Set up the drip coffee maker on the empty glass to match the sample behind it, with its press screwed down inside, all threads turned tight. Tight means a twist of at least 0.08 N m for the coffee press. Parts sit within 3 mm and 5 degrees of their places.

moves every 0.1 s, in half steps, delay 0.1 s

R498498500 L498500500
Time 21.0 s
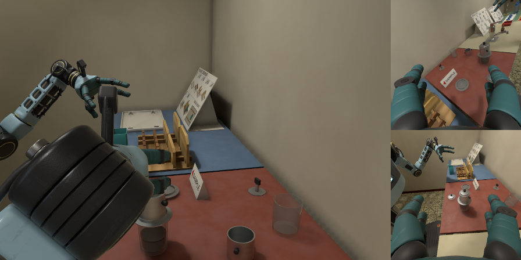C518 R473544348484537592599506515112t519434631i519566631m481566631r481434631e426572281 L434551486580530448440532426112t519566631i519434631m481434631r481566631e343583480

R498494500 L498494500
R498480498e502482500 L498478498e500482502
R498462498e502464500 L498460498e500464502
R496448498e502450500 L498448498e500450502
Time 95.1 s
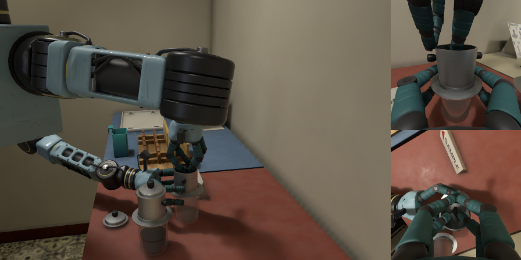C518 R495584440507598516590500457000t518494631i519509631m481511632r481484631e500517357 L492600436596504473473500404055t518536631i519465631m481461631r481541631e372578482

R508498485500646498500t500508496i500488494m500485494r500513495 Li502530492m502531493r502470494
R506498483500646498500t500503498i500496497m500491497r500505498 Li502530492m502531493r502470494
R502498482500646500500 Li502530492m502531493r502470494
R498498482500646500500m500494498 Li502530492m502531493r502470494
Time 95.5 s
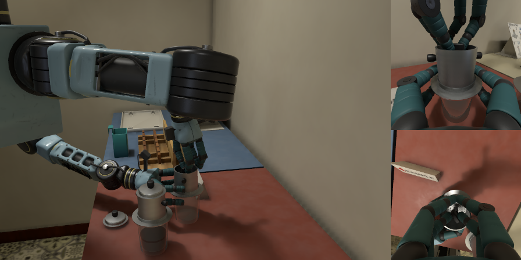C518 R498584437517598505524500403000t518495631i519508631m481509631r481487630e503517361 L492600436596504473473500404055t518536631i519464631m481461631r481541631e372579482

R494498481500646500500m500494498 Li502530492m502531493r502470494
R490498483500646500500i500496499 Li502530492m502531493r502470494
R486498485498646500500e511500523 Li502530492m502531493r502470494
R483498490498646500500e508500521 Li502530492m502531493r502470494
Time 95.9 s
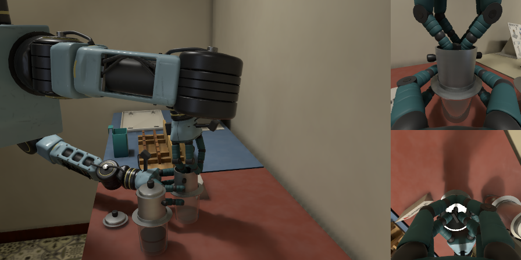C518 R497584433514599491440501420000t518495631i519508631m481510631r481486630e504518365 L492600436596504473473500404055t518536631i519464631m481461631r481541631e372579482

R481498492498646500500e506500513 Li502530492m502531493r502470494
R479498496500638500500t500502499e503500506 Li501530491m501531492r502470494
R484498498500596500500 Li501530491m501531492r501470494
R492500501500550500500 Li501530492m501531493r501470494
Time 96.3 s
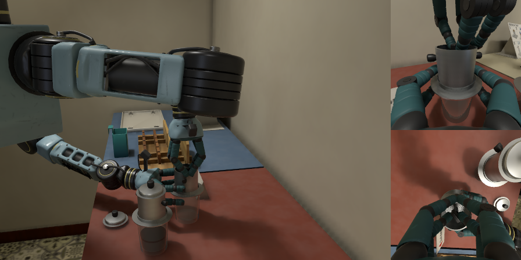C518 R494584431502599483400500493000t518495631i519508631m481511632r481486630e505518366 L492600436596504473473500404055t518536631i519464631m481461631r481541631e372579482

R496500500 Li501530492m501531493r501470494
Li501530492m501531493r501470494
Li501530491m501531492r501470494
Rt500502499i500497498 Li501530491m501531492r501470494
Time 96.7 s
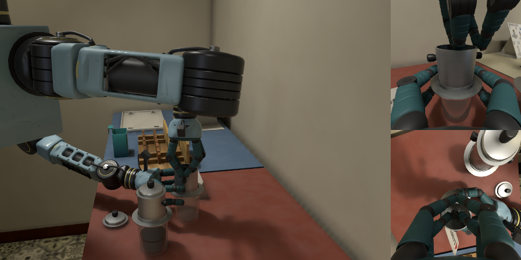C518 R493584431499598483400500506000t518495631i519508631m481511632r481486630e505518366 L492600436596504472472500404055t518536631i519464631m481461631r481541631e372579482

Rt500498500i500500499m500496498r500502500 Li501530491m501531492r501470494
Rt500491500i500507500m500503499r500498501 Li501530492m501531493r501470494
Rt500487500i500511500m500507499r500496501 Li501530492m501531493r501470494
Ri500510501m500507500r500496501 Li501530492m501531493r501470494
Rm500506499
Rm500503499
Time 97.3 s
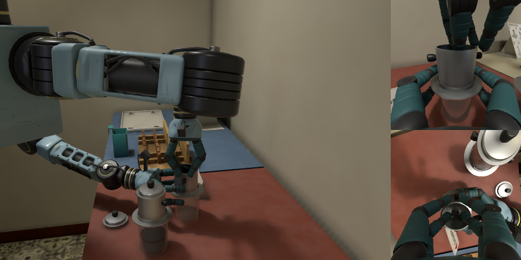C518 R493584431499599483400500506018t518483631i519517631m481517631r481483631e505518366 L492600436596504473473500404055t518536631i519464631m481461631r481541631e371579482

Ri500501500m500501500r500497500
R498498500
R498496500m500501501r500496500
R498494500 Lt500486499i501523495m501524496r501477497
R496484502r500496501 Lt500495499i500508499m500508499r500492499
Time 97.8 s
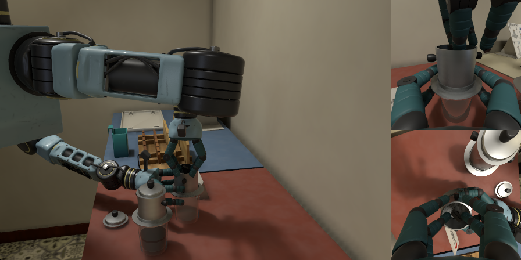C518 R493584431499599483400500506021t518482631i519519631m481518631r481483630e505518366 L492600436596504473473500404055t518536631i519464631m481461631r481541631e371579482

R498472504500498500500 Lt500501500i500499500m500499500r500501500
R505456509498490500500r500499501 L496498500t500503500i500497500m500497500r500503500
R518448516494478501500r500501500 Lt500505500i500495500m500495500r500505500
R537454522490454499500r500502500 Lt500514500i500486500m500488500r500512500
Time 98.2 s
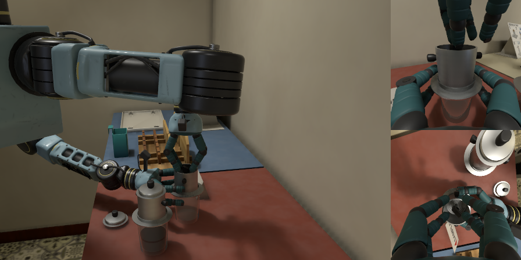C518 R494578432499598482400500503021t518482631i519519631m481519631r481479631e505516368 L492600436596504473473500404061t518539631i519462631m481458631r481544631e371579482

R555468524483430496500 L496498500t500512500m500490500r500510500
R569482526481414494500 L490498503t500507500i500491500m500494500r500504500
R575488526481406490500 L482498504i500497500m500499500r500499500
R577490525483402488500e509492529 L467496508
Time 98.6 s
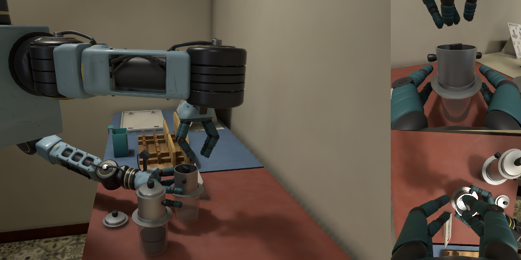C518 R505573437510596475408500462021t518482631i519519631m481519631r481481631e508515375 L491600436596504473473500404084t518550631i519450631m481449631r481552631e370579482

R577492523484402484500e506492517 L453496511t501494500i500506500m500507500r500494500
R579492523486400482500e502492502 L435496515500502500500t501488500i500512500m500513500r500487500
R579492523488400479500e496494486 L425494515500506504500t500488500m500513500r500487500e415514500
R579490521491400477500 L423490509503518510500t500488500i500511500m500513500r500487500e392522436
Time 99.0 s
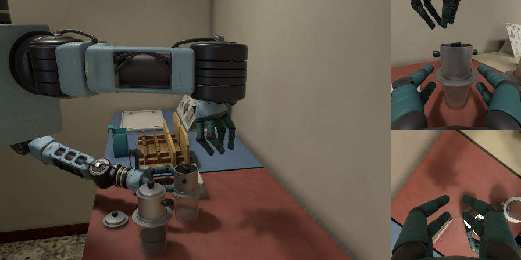C518 R518572441529593477439500421021t518482631i519519631m481519631r481481631e508514377 L485599438596504473472500404075t519545631i519454631m481454631r481547631e363580484

R579490521495400474500 L422492505508528517500t500488500i500512500m500512500r500488500e395518409
R579490519499402476500 L424496501513538527500t500488500i500512500m500512500r500488500
R574492518501408476500 L427500498518544534500t500493500i500512500m500511500r500489500
R560494515502426480500 L431502496522546536500t500495500i500505500m500505500r500495500
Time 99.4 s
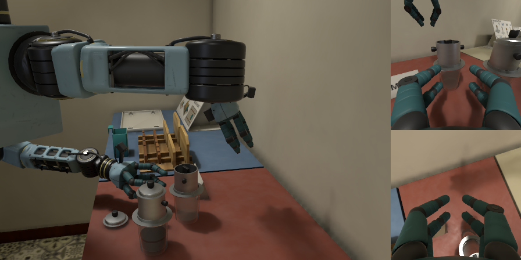C518 R533570445549587498495500400021t518482631i519519631m481519631r481481631e506514371 L471598439590514459458500409046t519530631i519468631m481469631r481532631e346583473

R544496511502446486500 L431502494524548535500t500497500i500505500m500504500r500495500
R523498507503468492500 L430500490526550533500t500494499i500507498m500507499r500493499
L430500486528552531500t500499500i500502500m500502500r500498500
L430500486529550529500i500501500e530490553
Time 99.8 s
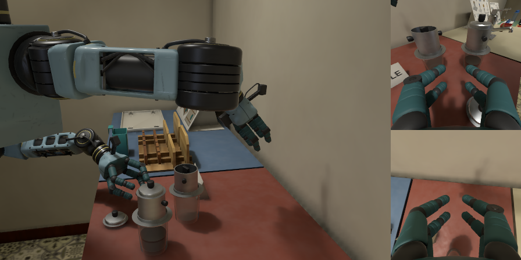C518 R542570448554582518532500405021t518482631i519519631m481519631r481481631e503515363 L457599437566542438432501427030t519523631i519477631m481477631r481523631e345581483

L434500485529546525500
R496498498 L446500488524538519500
L461500490517528512500
L477500495509516507500
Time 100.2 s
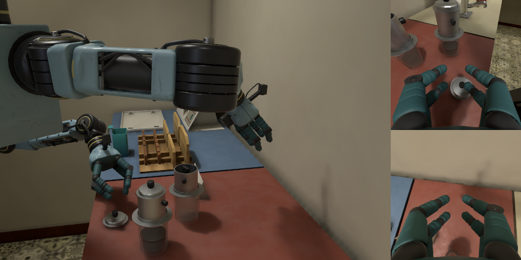C518 R542570448554582519533500406021t518482631i519519631m481519631r481481631e503515362 L446600434543560432415501447032t519524631i519476631m481477631r481524631e349580489

L490498497504508504500
hold
hold
hold
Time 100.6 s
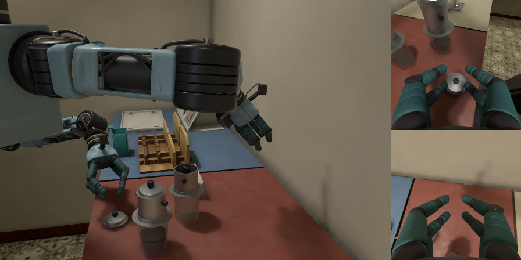C518 R542570448554582519533500406021t518482631i519519631m481519631r481481631e503515362 L444600434538563432413500451032t519524631i519476631m481477631r481524631e350580490

R488498497500508502500t500501500i500496499m500496499r500504499 L502500502498496498500t500512500i500488500m500487500r500512500
R475500493499520506500t500506499i500490497m500490497r500510497 L508500503494492497500t500524500i500476500m500476500r500524500
R452500487497536512500t500502500i500496499m500495499r500505499 L517500506489484493500t500526500i500473500m500473500r500526500
R435502481496550519500t500506498i500491497m500490497r500510497 L525500507485478490500
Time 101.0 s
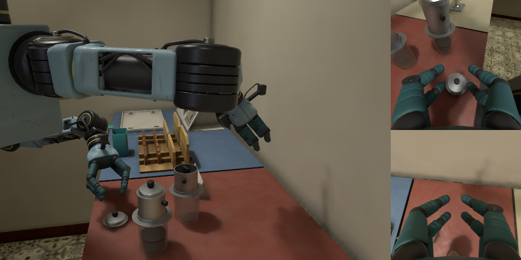C518 R540570447553583515526501404013t518484630i519514630m481514630r481486630e504514364 L445600434541561432414500449061t519540632i519463632m481463631r481538632e349580489

R421504477497562523500t500498501i500504502m500504502r500496502 L531500508483474488500
R414506474499568524500 L535500508482472486500
R410506472501570524500i500506502m500507502r500493502 L535498508482470484500r500502500
R410504470503570526500 L537498508482470482500
